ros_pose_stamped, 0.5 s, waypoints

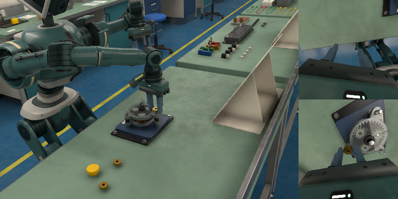R 525 -5 98, 1 0 -100, -98 19 -1, 34. L 272 326 186, 19 -8 -98, -36 -93 0, 61. Base. Camera 1059 -863 669, -48 74 -46, 85 52 -6
right_pose: {position: {x: 0.5253, y: -0.0045, z: 0.0979}, orientation: {x: -0.638, y: 0.770, z: -0.004, w: 0.006}}
right_gripper: {position: 0.0339}
left_pose: {position: {x: 0.2717, y: 0.3264, z: 0.1864}, orientation: {x: 0.978, y: -0.181, z: 0.102, w: 0.021}}
left_gripper: {position: 0.0613}
base: {forward: 0.0000, left: 0.0000, turn_left: 0.000}

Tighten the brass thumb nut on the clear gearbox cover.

right_pose: {position: {x: 0.5257, y: -0.0041, z: 0.0971}, orientation: {x: -0.935, y: 0.356, z: -0.006, w: 0.002}}
left_pose: {position: {x: 0.2719, y: 0.3265, z: 0.1862}, orientation: {x: 0.978, y: -0.181, z: 0.102, w: 0.021}}
base: {forward: 0.0002, left: 0.0000, turn_left: 0.000}
